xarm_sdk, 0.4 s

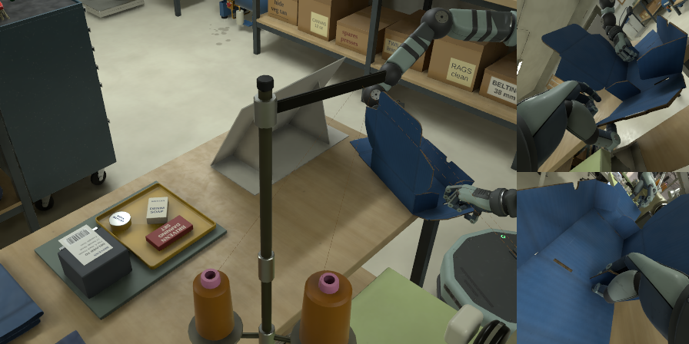R 567 -101 833, -7 2 -100, 12 99 1, 0, tips 12 33 103, 17 41 103, 3 44 103, -10 46 101. L 551 205 898, 22 -34 -92, -50 77 -40, 28, tips 12 -11 90, 13 -68 91, 5 -37 63, -9 -34 55. Base. Camera 1305 1029 1808, -23 -76 -61, -96 30 -1
right.set_servo_cartesian([567.4, -101.3, 832.9, 179.4, -4.0, 173.4])
right.set_gripper_position(0)
right.move_thumb(12.0, 33.0, 103.1)
right.move_index(17.3, 41.4, 103.5)
right.move_middle(3.1, 43.9, 102.8)
right.move_ring(-10.4, 46.1, 101.4)
left.set_servo_cartesian([551.0, 204.8, 898.1, -156.3, -0.1, -146.8])
left.set_gripper_position(300)
left.move_thumb(12.2, -11.0, 90.4)
left.move_index(13.0, -67.6, 91.1)
left.move_middle(4.9, -36.6, 62.8)
left.move_ring(-8.5, -33.6, 55.0)
base.move(0.0, 0.0, 0.0)

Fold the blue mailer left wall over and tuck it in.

right.set_servo_cartesian([565.5, -104.5, 812.4, 180.2, -4.9, 173.2])
right.move_thumb(16.8, 62.8, 86.1)
right.move_index(16.2, 26.4, 95.5)
right.move_middle(3.7, 37.8, 99.8)
right.move_ring(-10.2, 44.3, 100.7)
left.set_servo_cartesian([558.1, 150.1, 935.7, -167.3, -0.1, -146.8])
left.set_gripper_position(297)
left.move_thumb(13.2, -11.0, 90.4)
left.move_index(12.9, -67.5, 91.4)
left.move_middle(4.9, -36.6, 62.3)
left.move_ring(-8.5, -33.6, 55.4)
